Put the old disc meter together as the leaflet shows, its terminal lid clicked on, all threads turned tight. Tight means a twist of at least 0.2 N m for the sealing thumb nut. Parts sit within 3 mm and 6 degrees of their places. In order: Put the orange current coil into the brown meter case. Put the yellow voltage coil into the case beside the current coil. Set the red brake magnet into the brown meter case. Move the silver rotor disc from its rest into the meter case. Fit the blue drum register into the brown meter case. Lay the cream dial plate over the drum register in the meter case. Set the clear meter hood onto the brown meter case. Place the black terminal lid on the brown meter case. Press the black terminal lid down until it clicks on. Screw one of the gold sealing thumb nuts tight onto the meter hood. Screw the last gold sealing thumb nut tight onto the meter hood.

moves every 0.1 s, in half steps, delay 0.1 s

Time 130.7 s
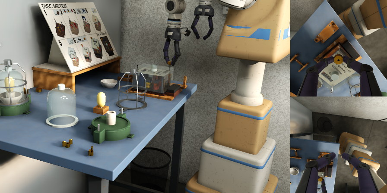C517 R575537632500600500595500469015t500484646i500515647e612448667 L536561589500600500549500413019t500518646i500482646e517467545

L502500496
hold
hold
hold
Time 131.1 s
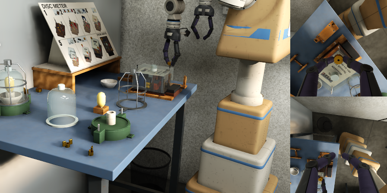C517 R575537632500600500595500469015t500484646i500515647e612448667 L536562589500600500549500413019t500518646i500482646e517468545

L500502498
L500506498
L502510498
L502508496500506500500
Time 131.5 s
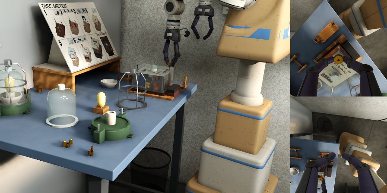C517 R575537632500600500595500469015t500484646i500515647e612448667 L536562589500600500549500413019t500518646i500482646e517468545

L502504496500534500500
L502500496500566500500
L502498496500594500500e510478503
L502498498500612500500
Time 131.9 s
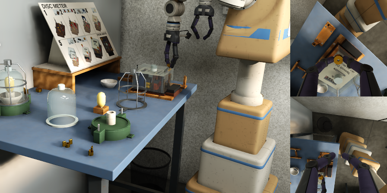C517 R575537632500600500595500469015t500484646i500515647e612448667 L536564589500600500520500402019t500517645i500482646e518467545

L502498498500620500500
L502498498500622500500
L500498498502620500500e516476505
L502498498502622500500
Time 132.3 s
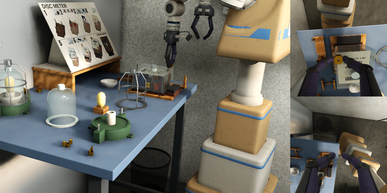C517 R575537632500600500595500469015t500484646i500515647e612448667 L536564589500600499450500413019t500518646i500482646e520464546

L502498498500622500500
L502500498500620500500
L502498498500622500500e508494506
L502498498500622500500e500502502
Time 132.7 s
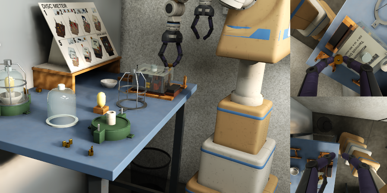C517 R575537632500600500595500469015t500484646i500515647e612448667 L536564589500600500402500481019t500518646i500482646e523459547

L502498498500622500500t500489496i500513496e496508500
L502500498500622500500
L502500498500618500500e498504500
L502498498500620500500
